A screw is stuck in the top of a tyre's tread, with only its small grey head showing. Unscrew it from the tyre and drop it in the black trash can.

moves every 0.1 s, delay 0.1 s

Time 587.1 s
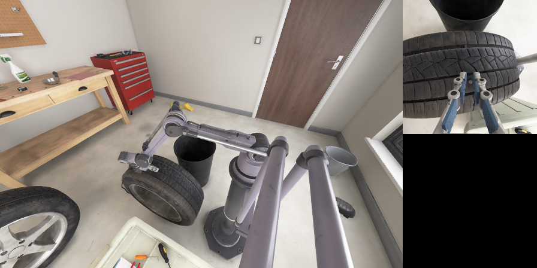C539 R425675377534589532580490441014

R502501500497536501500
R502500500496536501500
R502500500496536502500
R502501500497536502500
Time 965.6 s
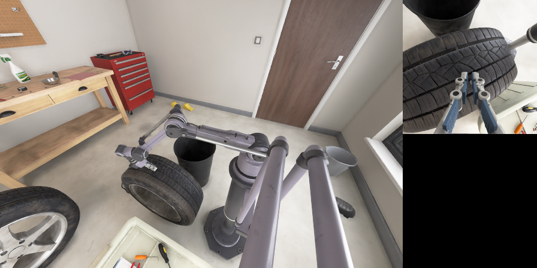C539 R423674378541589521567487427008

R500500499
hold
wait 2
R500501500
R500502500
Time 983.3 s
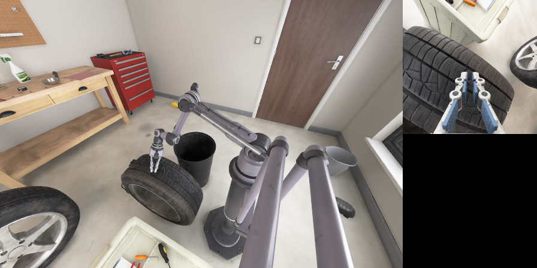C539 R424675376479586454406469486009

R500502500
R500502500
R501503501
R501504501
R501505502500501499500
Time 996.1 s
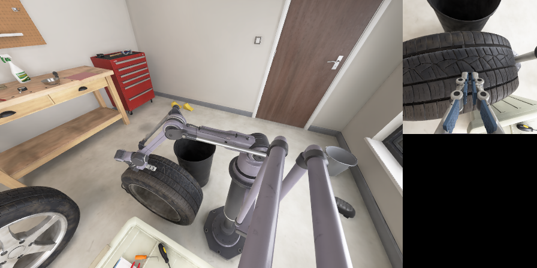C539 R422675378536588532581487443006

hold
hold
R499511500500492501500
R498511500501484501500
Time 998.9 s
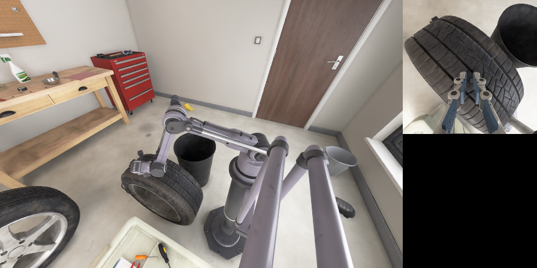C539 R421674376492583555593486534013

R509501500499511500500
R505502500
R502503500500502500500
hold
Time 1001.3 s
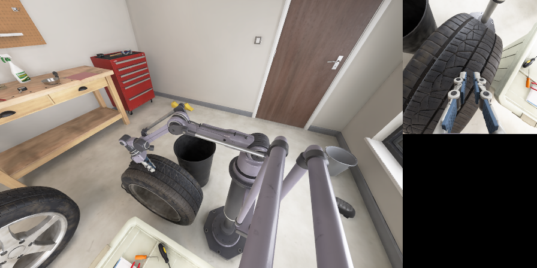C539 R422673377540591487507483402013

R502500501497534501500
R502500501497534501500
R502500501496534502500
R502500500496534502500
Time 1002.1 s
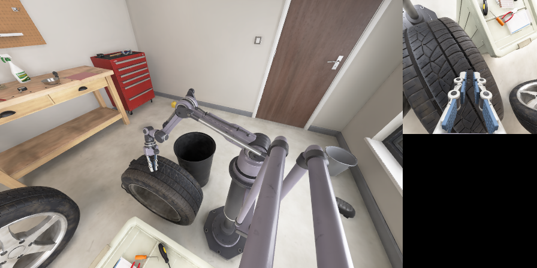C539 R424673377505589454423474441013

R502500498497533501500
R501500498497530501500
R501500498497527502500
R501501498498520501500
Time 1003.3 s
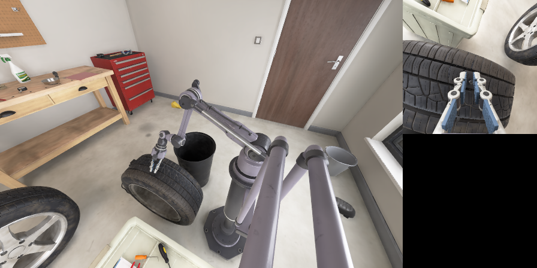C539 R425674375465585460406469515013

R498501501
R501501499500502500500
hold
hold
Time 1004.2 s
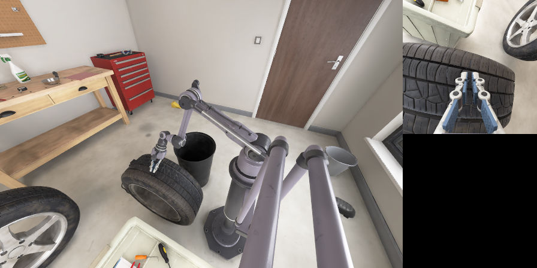C539 R424674376463584461407469521008

hold
hold
hold
R500500501
R499500502
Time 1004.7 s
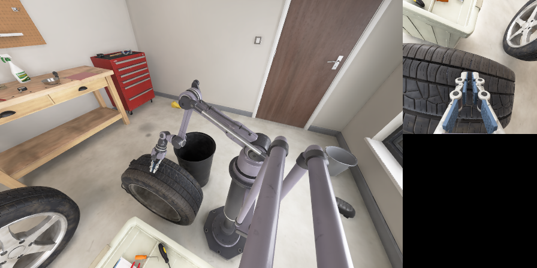C539 R424674375463584461407469521008

R500500501
R501501499
hold
hold
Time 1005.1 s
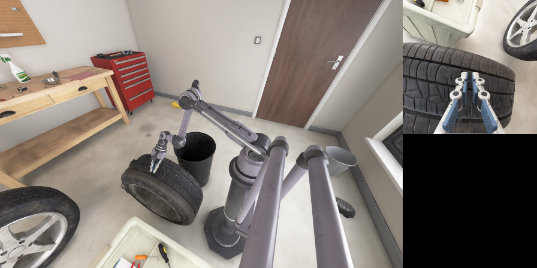C539 R424674376463584461407469521008

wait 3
R500501500
R500502500
R500503500
R500504501
R501505501
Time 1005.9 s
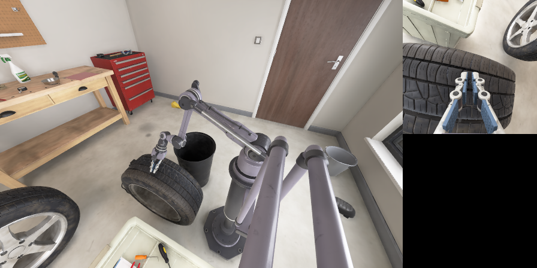C539 R424675375463584461407469521008

R501505502
hold
hold
R500501500
R500498499501500499500
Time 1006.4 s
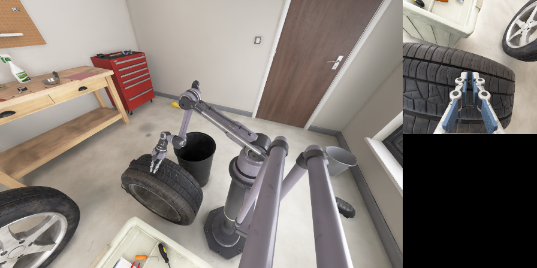C539 R424675376462584461407468520009

R499498501
R498499502
R500500501
R501500499
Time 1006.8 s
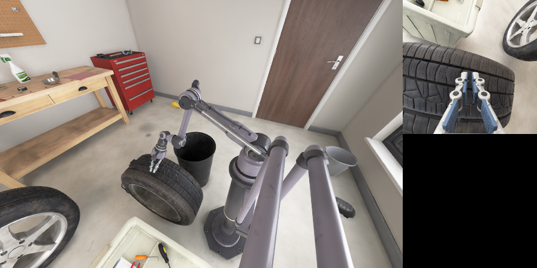C539 R424674376463584461407469520008

R501500498
hold
hold
hold
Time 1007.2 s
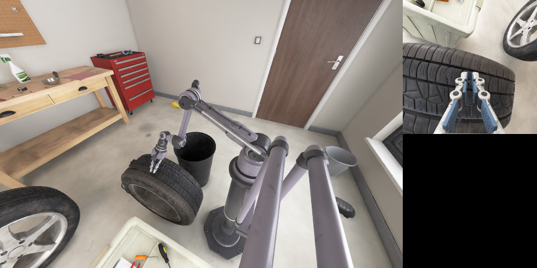C539 R424674375463585461407469520008

R499500502
R499499503
R500500501
R501501498
hold
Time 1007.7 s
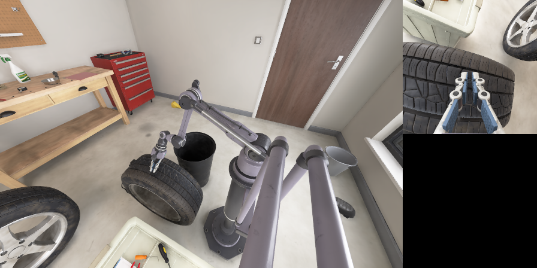C539 R424674376463585461407469520008

hold
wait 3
R500501500
R500502500
R500503501
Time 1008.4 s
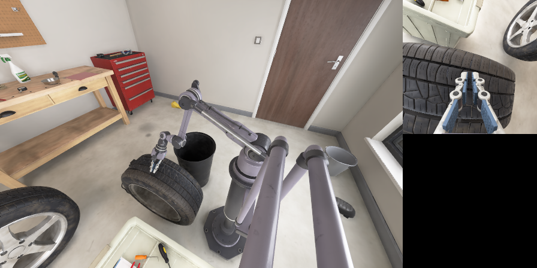C539 R424675375463584461407469520008

R501503501
R501504501
R501505502
hold
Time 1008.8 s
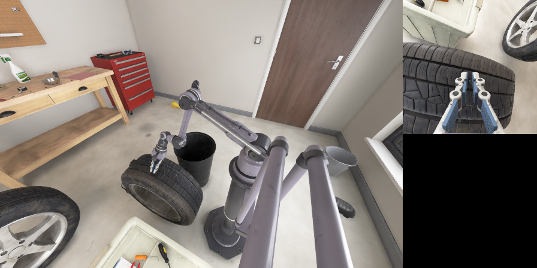C539 R424675375462584461407468520009

hold
R500501501
R500498500
R500497501
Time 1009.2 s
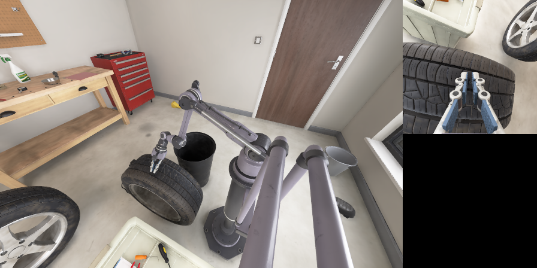C539 R424675376463584461407468520008

R499498502
R499500501500500500500
R501501499
R501501498
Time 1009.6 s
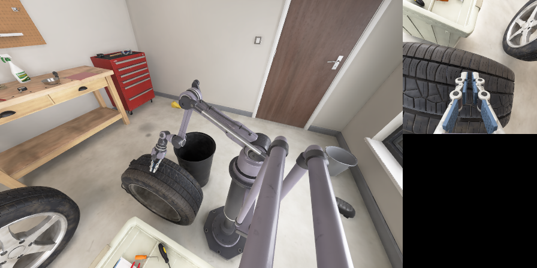C539 R424674376463584461407468520008

hold
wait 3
R500501500
hold
R500502500
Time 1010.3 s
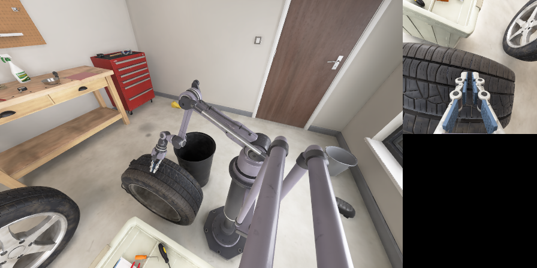C539 R424675375463584461407468520008

R500502501
R500503501
R501505501
R501505502
hold
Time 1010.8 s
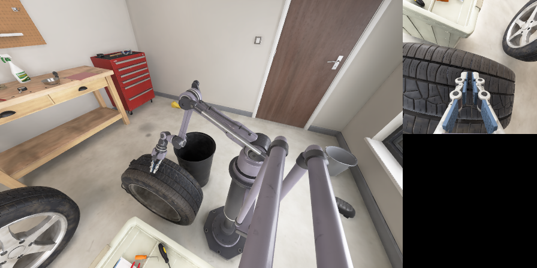C539 R424675375462584461407468520009

hold
R500503501501500499504
R500501500
R499499499
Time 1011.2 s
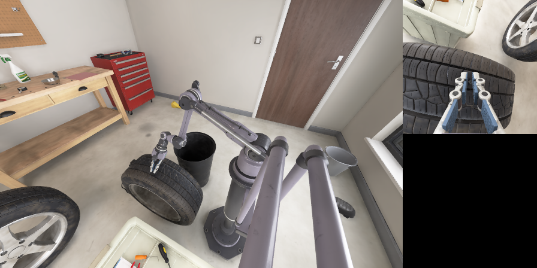C539 R424675376463584461407468520012

R500497499
R500496500
R500497501
hold
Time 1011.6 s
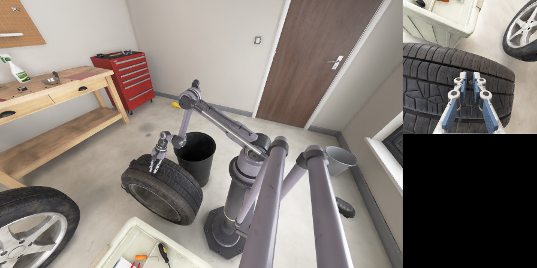C539 R424674375463584461407468520013

R500501500
hold
hold
hold
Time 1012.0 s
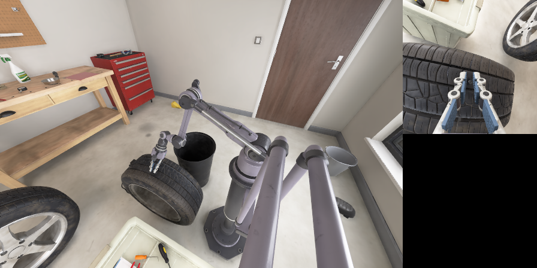C539 R424674375463584461407468520013

R499501501500500500496
R498501502
R499501501
R501501499
hold
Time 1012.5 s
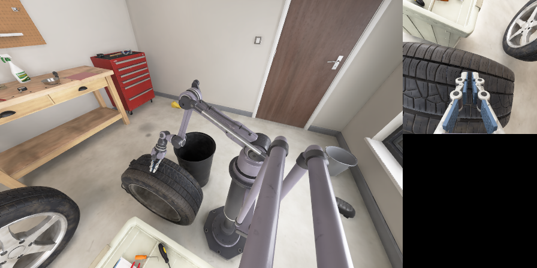C539 R424674376463584461407468520007

hold
hold
R499499501
R498499501
R500500500
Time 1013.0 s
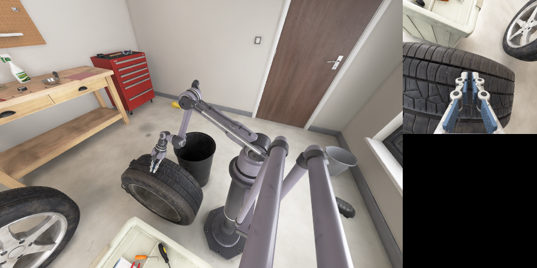C539 R424674376463584461407468520007

R501501499
hold
R500500499
hold
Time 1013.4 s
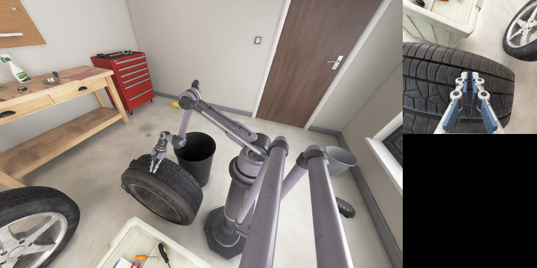C539 R424674375463584461407468520007

hold
R500501500
hold
R500501500
R500502500
R500503501
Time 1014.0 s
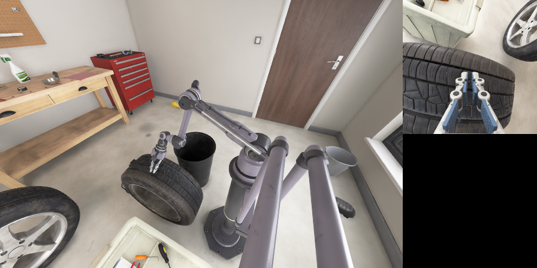C539 R424675375463584461407468520007

R500504501
R501504501
R501505501
hold
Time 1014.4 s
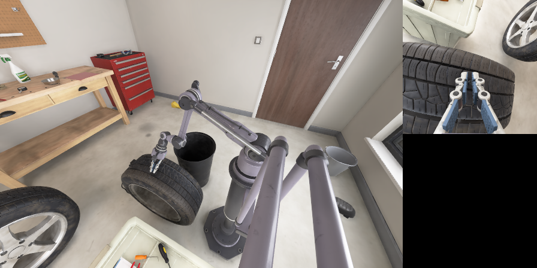C539 R424675375462584461407468520008

hold
R500506501
R500506501500500499492
R500508501
R500510501
hold
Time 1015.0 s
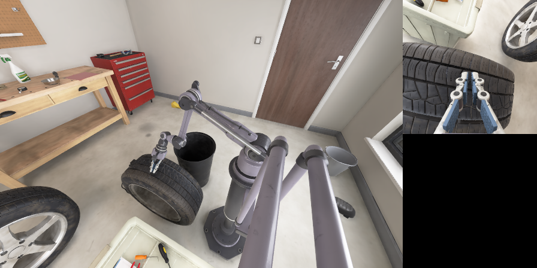C539 R423675376462584460408467520006

hold
hold
R501510501502492497500
R501511501503485497500
R501511501503482497500
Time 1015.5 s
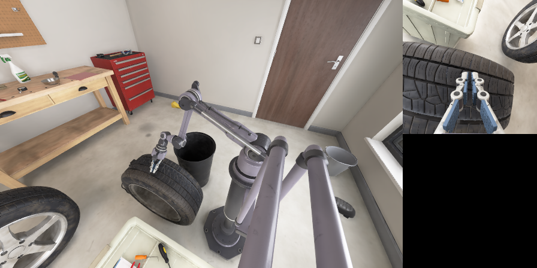C539 R423675376464584459407467516006

R501511501503481497500
R501511502503481497500
R500511502503482497500
R500511501502488497500
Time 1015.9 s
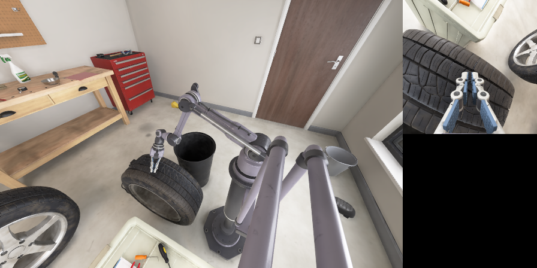C539 R424675376477585453406468489006

R500511501502496498500
hold
hold
R500511501503492498500
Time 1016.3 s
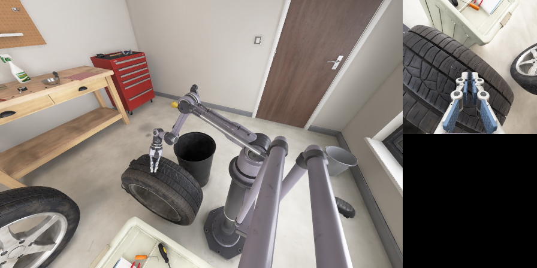C539 R424675376482586451407469480006

R501511501503484498500
R501511501504481498500
R501511502504481498500
R500511502504481498500
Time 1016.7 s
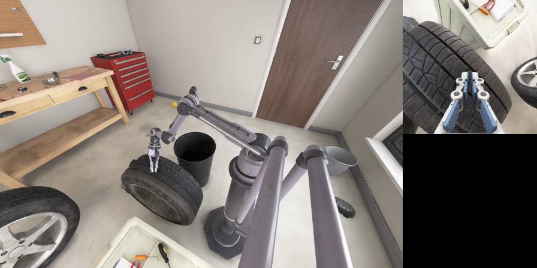C539 R424675376492587451412470463006

R500511502504482498500
R500511501503489499500
R500511501
hold
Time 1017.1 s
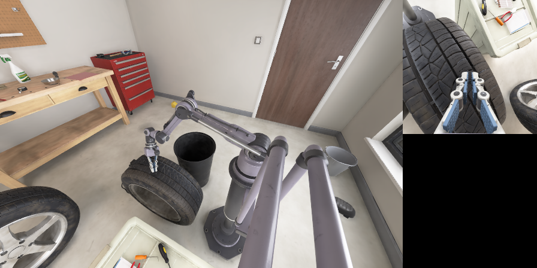C539 R424675377504588452423472443006

hold
R500510501503492499500
R501510502504484499500
R501510502504481499500
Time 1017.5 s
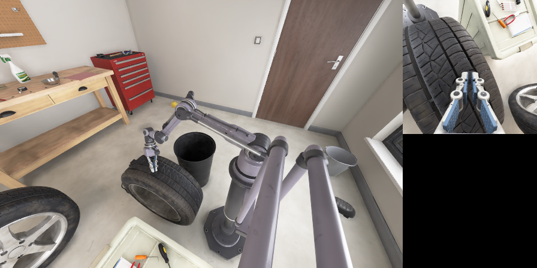C539 R424675377508588454428473436006

R500510502504481499500
R500509502504481498500
R500509502503483499500
R500509502502489500500
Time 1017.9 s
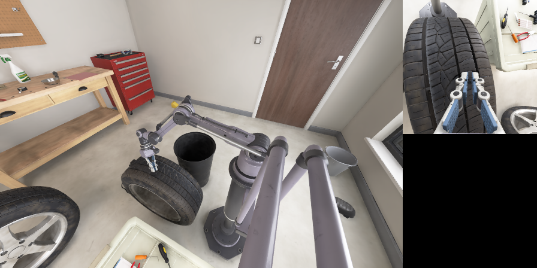C539 R424675377522589460448476418007

hold
R501509502
hold
R501509501502500500510
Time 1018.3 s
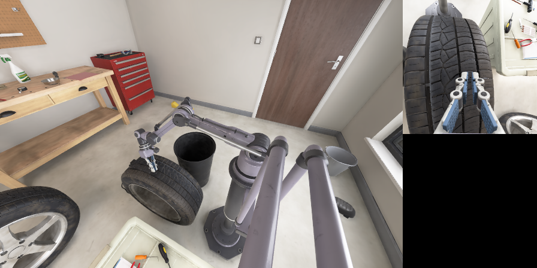C539 R424675377524589462454476415007

R500506501502500500506
R500502499
R500495498
R500494499501501499500
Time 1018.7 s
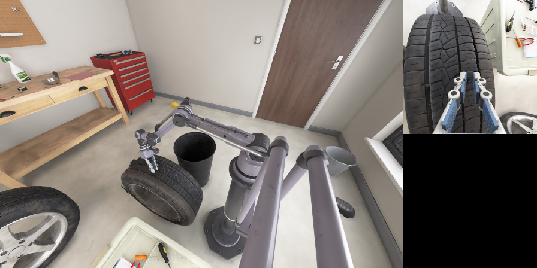C539 R424675377524590463454477414013

R500494500500506500500
R501495500499511501500
R501497500498514501500
R501499499498515501500
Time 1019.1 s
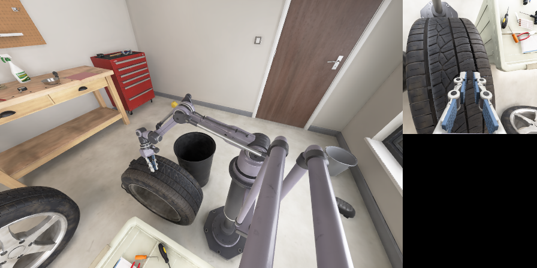C539 R424673377519590460444476420013

R501500500499515501500
R501500500499514501500
R501500499498514501500
R501500500498514501500
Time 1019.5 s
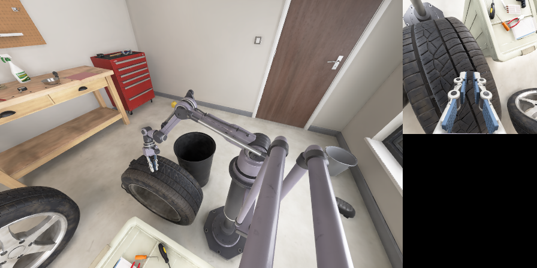C539 R424673377508589455428474435013

R500501500499508500500
R500502500500502500500
R500502500
R500501500500500500500
